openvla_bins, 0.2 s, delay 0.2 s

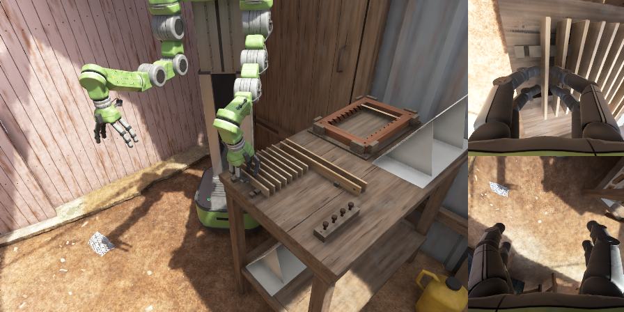R -460 -63 1129, 7 80 59, 95 12 -28, 126, tips 18 -74 147, 18 74 147, -18 74 147, -18 -74 147. L 51 65 1055, 28 67 69, 76 -59 27, 16, tips 19 16 147, 18 -16 147, -18 -16 146, -18 16 147. Base. Camera 722, -7 -80 -59

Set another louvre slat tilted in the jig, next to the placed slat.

128 128 128 128 128 128 255 128 128 128 128 128 128 128 128 128 128 128 128 128 128 128 128 128 128 34 128 128 128 128 128 128 128 128 128 128 128 128 128 128 128
